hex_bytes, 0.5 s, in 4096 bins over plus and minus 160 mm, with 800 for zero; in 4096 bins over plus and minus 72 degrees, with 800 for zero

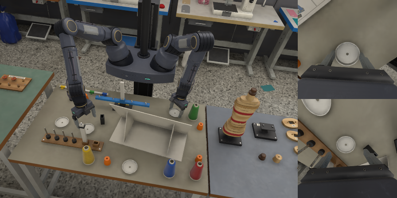R -291 1022 843, 11 99 -8, 62 -1 78, 104. L 241 1083 997, -11 99 -7, -60 -1 80, 77. Base. Camera 1099, 4 70 71, 100 -6 0

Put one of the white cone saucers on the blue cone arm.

82C7C993C8008008000DC800800800800800800569800800800
